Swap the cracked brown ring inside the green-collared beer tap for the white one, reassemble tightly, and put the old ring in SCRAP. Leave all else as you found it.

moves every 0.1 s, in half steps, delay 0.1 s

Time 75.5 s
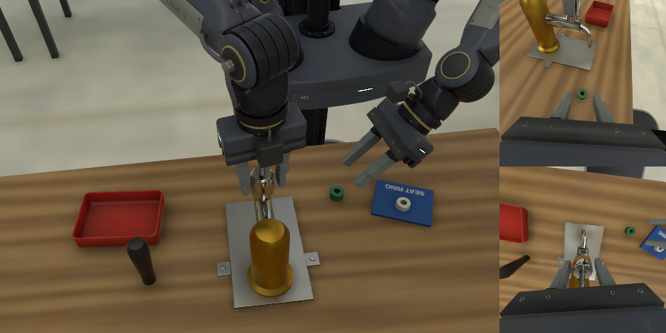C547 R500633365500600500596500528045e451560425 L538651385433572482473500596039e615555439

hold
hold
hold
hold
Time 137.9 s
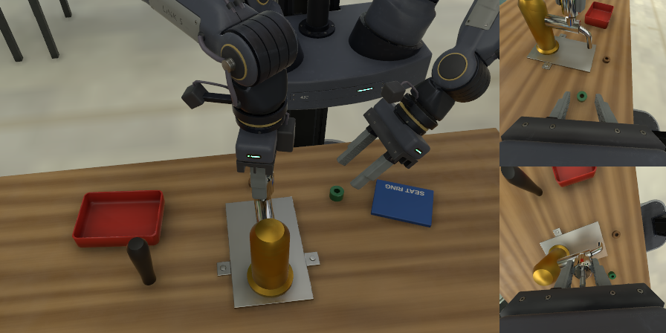C547 R500633365500600500526500597035e448565423 L537651385433572481473500596047e612554439

R504500501499618498500e516480506
R504500501499618498500
R502500501499618498500
R502500501499616498500e516482506
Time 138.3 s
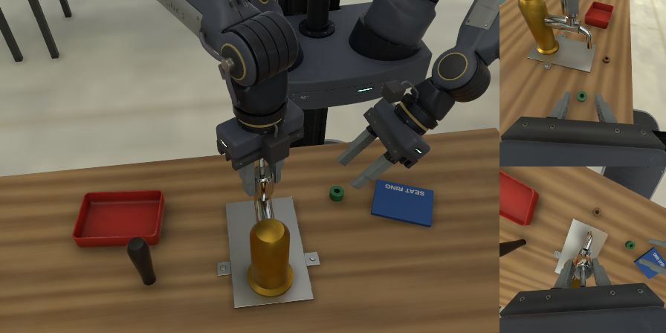C547 R500633365500600500584500555035e451561425 L537651385433572481473500596047e612554439

R502500501500618500500
R502500499500618500500
R502500499499618498500e518484505
R502500499500618500500
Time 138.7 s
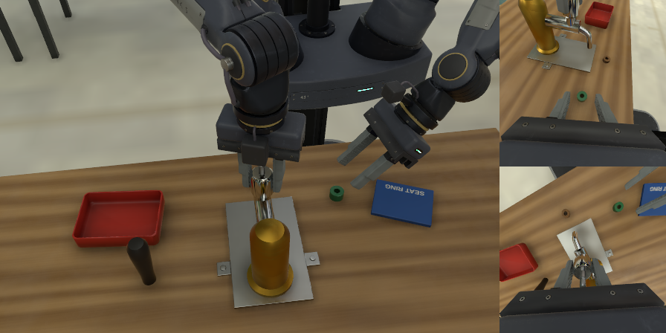C547 R500633365500600500594500465035e455556427 L537651385433572481473500596047e612554439

R502500499500618500500
R500500500500618500500e518486505
R501500502500616500500
R501500502500616500500
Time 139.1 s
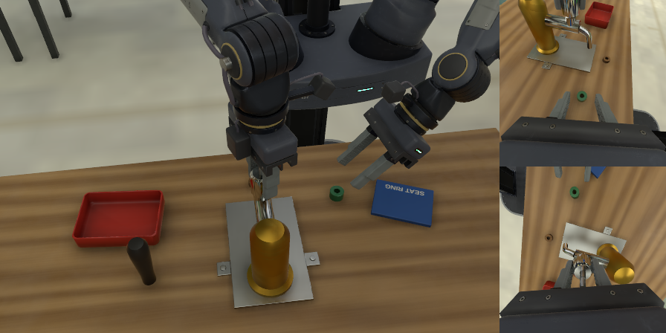C547 R500633365500600500536500407035e459553428 L537651385433572481473500596047e612554439

R501500502500618500500e518488505
R501500502500616500500
R501500502500610500510
R501500502500570500500
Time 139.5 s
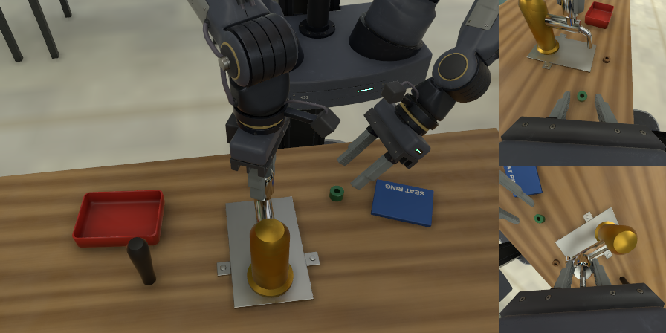C547 R500633365500600500456500410035e463550429 L537651385433572481473500596047e612554439

R501500502500526500500
R501500502
R501498502500492500500
R501498502498454501500e488508495
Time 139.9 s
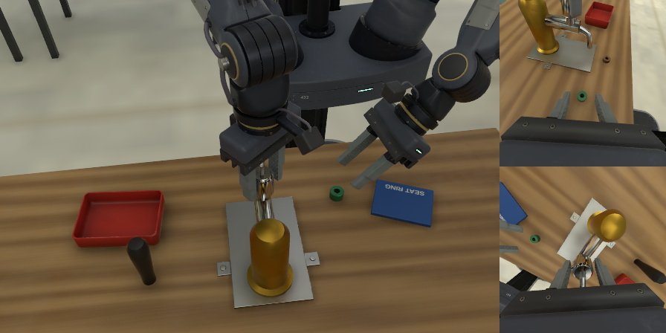C547 R500633365500600500430500429045e465549430 L537651385433572481473500596047e612554439

R501498502498412501500
R499498502500388500500
R501498502500382500500e478518489
R501500502500382500500
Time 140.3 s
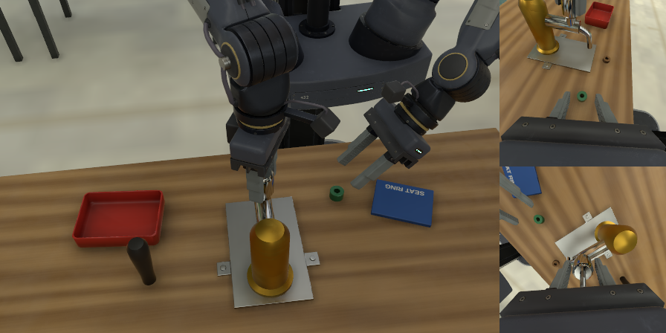C547 R500633365500600500475500403045e462550429 L537651385433572481473500596047e612554439

R501500502500386500500
R501498502500384500500
R501498502500382500500e478520489
R499498502498382501500
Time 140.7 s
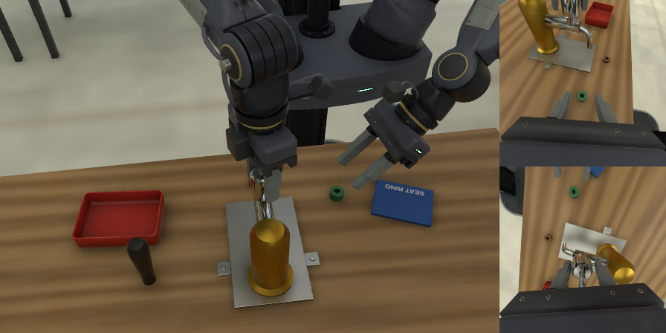C547 R500633365500600500545500411045e458553428 L537651385433572481473500596047e612554439

R499498502500384500500
R501498504500384500500e482524488
R502500501500384500500
R501498502498384501500
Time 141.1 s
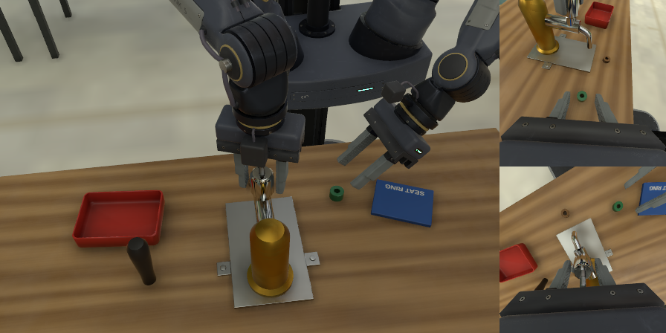C547 R500633365500600500599500485045e454557426 L537651385433572481473500596047e612554439

R501498502498382501500e482524488
R501498504501384502500
R501500502501384502500
R501498502500384500500e484528488
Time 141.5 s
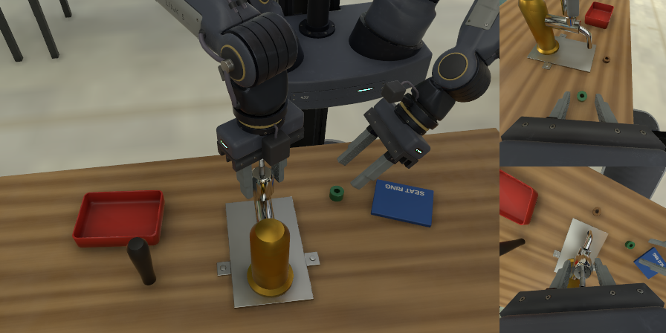C547 R500633365500600500577500563045e450562424 L537651385433572481473500596047e612554439

R501498502500384500500
R501498502500384500500
R501498502498386501500e487526489
R501500502500382500500
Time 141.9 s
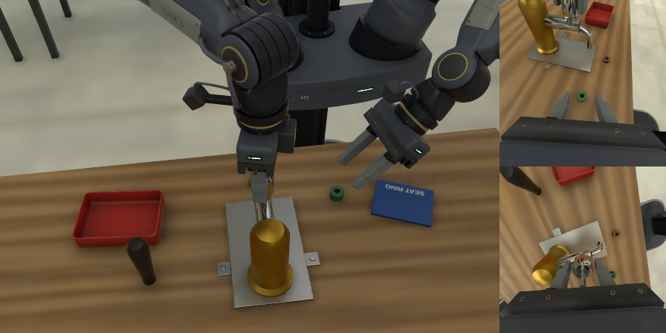C547 R500633365500600500506500600045e447567422 L537651385433572481473500596047e612554439

R501500502500382500500
R501498502500384500500e490528488
R501498502498384501500
R501498502500382500500e490530488
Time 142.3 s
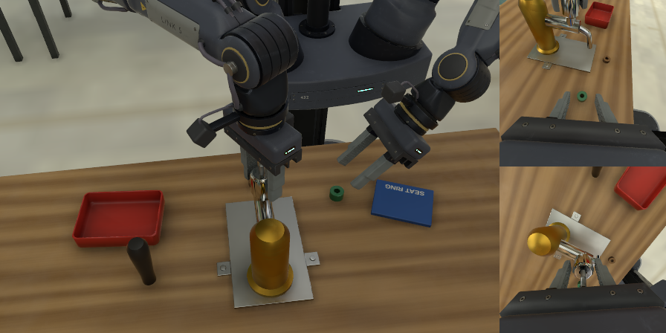C547 R500633365500600500438500578045e445572420 L537651385433572481473500596047e612554439

R501498502500382500500
R501498502500384500500e494528487
R501498504500392500500
R501498502500430500500
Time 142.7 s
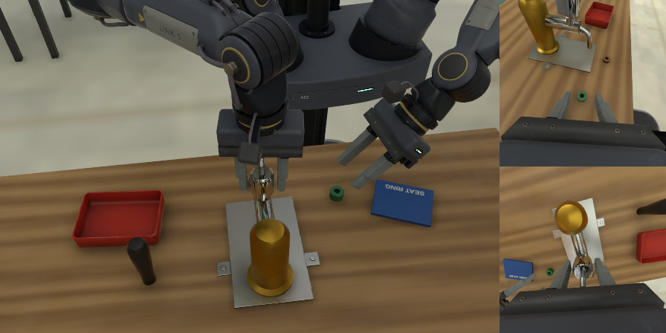C547 R500633365500600500400500495045e443578418 L537651385433572481473500596047e612554439

R501498502500472500500
R502498501
R503498503498500501480
hold
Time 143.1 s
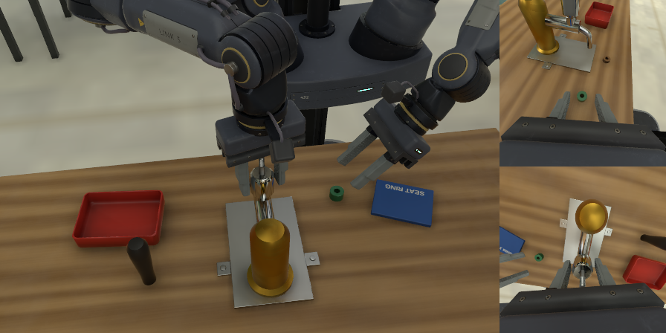C547 R500633365500600500407500464045e443579418 L537651385433572481473500596047e612554439

R501498502
hold
hold
hold
